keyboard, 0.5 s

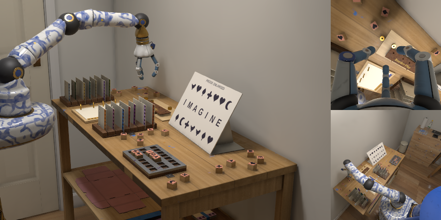R -93 546 2222, 7 100 4, 55 -1 -84, 56, tips 0 -36 146, 31 18 146, -32 18 146. Base. Camera 679, 0 31 95, 100 0 0

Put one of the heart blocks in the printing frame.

> a4 f74 w62 i1
